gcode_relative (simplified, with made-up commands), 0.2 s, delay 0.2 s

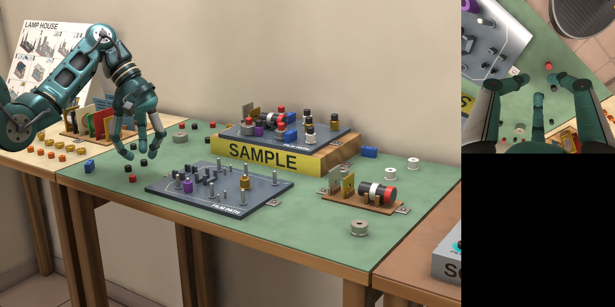R 459 -106 63, 0 -1 -100, -10 99 -1, 35, tips 0 -25 153, 23 13 152, -22 13 152. Base. Camera -397 -944 480, 77 54 -35, 56 -83 -6

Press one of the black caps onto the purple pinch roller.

G91 G1 X3.3 Y16.8 Z-10.2 A0.0 B0.0 C0.0 S35.3
